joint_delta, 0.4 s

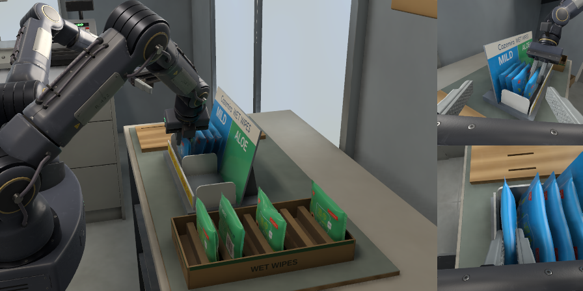R joints -31 61 11 80 8 30 119, 451 241 106, -1 59 -81, 100 1 0, 16. L joints 79 45 40 72 32 88 61, 441 456 203, 46 -87 -19, -88 -47 0, 110. Torso joints 505. Base. Camera 234 -1009 611, 23 90 -38, 97 -25 -2

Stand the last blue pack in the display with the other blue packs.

R499500500500500500500507 B500500500
